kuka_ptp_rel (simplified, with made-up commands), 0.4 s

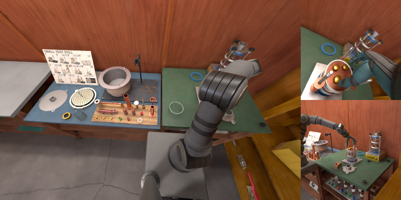R joints -9 23 -55 99 53 38 -43, 494 -262 199, 8 8 -99, 89 -46 4, 59, tips 13 3 105, 18 74 105, 3 75 106. Torso joints 508. Base. Camera 10 163 667, 54 3 -84, 6 -100 0

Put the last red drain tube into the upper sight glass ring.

PTP_REL {A1 -0.90, A2 -15.52, A3 -1.76, A4 16.77, A5 -6.35, A6 -4.59, A7 -14.23}
GRIP(47.6)
SET_thumb({thumb_x 0.0, thumb_y 3.6, thumb_z 0.1})
SET_index({index_x 0.0, index_y -2.9, index_z 0.0})
SET_middle({middle_x 0.0, middle_y -1.2, middle_z 0.0})
